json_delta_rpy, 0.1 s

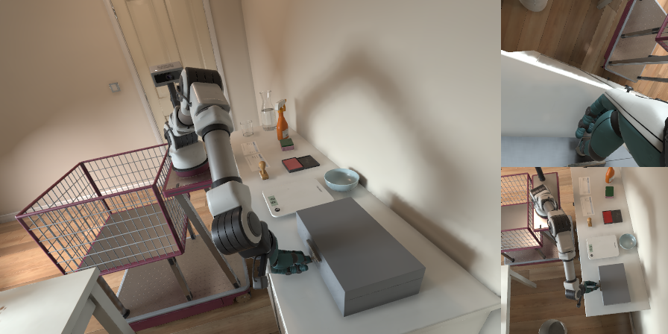R 561 -730 833, 88 0 -47, -41 48 -77, 8, tips 7 35 123, 23 47 121, 5 69 127, -13 58 121. Camera 445 -1082 1304, 9 88 -46, 97 -18 -17

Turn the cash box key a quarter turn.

{"arm": {"position": {"x": -12.4, "y": 0.0, "z": 2.0}, "rotation": {"roll": -2.1, "pitch": 0.0, "yaw": 1.2}, "grip": 0.58, "index": {"index_x": -0.2, "index_y": 5.6, "index_z": 0.0}, "middle": {"middle_x": -0.5, "middle_y": 1.1, "middle_z": -0.1}}}
